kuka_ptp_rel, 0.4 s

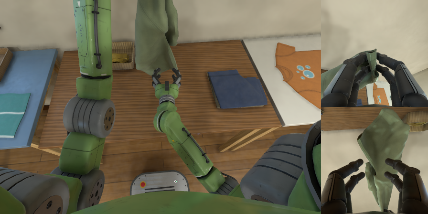R joints -34 -23 22 111 108 57 128, 547 -72 260, 98 -10 -17, 10 100 0, 50, tips 18 -33 147, 18 33 146, -18 32 147, -18 -33 147. L joints -14 11 84 45 34 -65 147, 713 -15 640, 89 -46 -7, -25 -60 76, 0, tips 16 6 148, 18 -8 148, -18 -7 148, -18 9 148. Torso joints 775. Base. Head -5 62. Camera 98 -6 802, 47 -4 -88, -9 -100 0

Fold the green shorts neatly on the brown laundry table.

R: GRIP(50.4)
